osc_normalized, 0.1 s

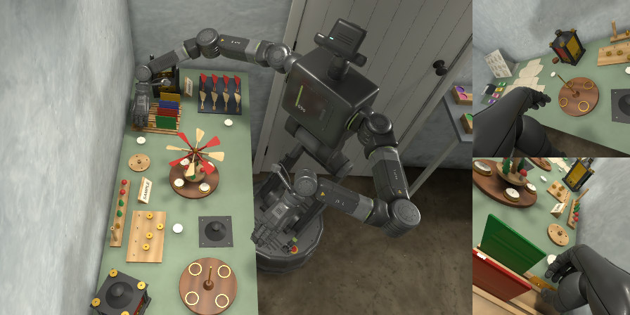R 432 -563 54, 0 0 -100, 71 70 0, 16, tips 15 31 124, 21 62 125, 4 62 125, -12 62 122, -27 65 109. L 485 203 286, 0 0 -100, -100 0 0, 96, tips 15 12 123, 21 -106 124, 4 -106 125, -13 -107 122, -28 -104 102. Base. Camera 1057 492 1521, -45 -37 -81, -73 67 10

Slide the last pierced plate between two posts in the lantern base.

[-0.002, -0.003, -0.014, 0.000, 0.000, 0.000, 0.83, 0.000, 0.000, 0.000, 0.000, -0.007, 0.000, 0.000, 0.000, 0.000, 0.000, -0.010, -0.003, 0.000, 0.000, 0.000, 0.000, 0.000, 0.000, 0.000, 0.000, 0.000, -1.00, 0.000, 0.000, 0.000, 0.000, 0.000, 0.000, 0.000, 0.000, 0.000, 0.000, 0.000, 0.000, 0.000, 0.000, 0.000, 0.000, 0.000, 0.000]
